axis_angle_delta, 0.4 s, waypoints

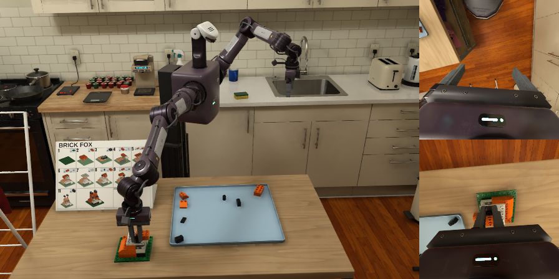R 98 -851 93, 0 0 -100, -94 -33 0, 14. L 498 118 354, 0 0 -100, 0 100 0, 110. Base. Camera 674 -1755 993, -28 85 -44, 95 30 -2

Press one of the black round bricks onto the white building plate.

right position: 0.0 0.1 -0.8; gripper: 0.0
left position: 0.0 0.0 0.0
base: 0.0 0.0 0.0
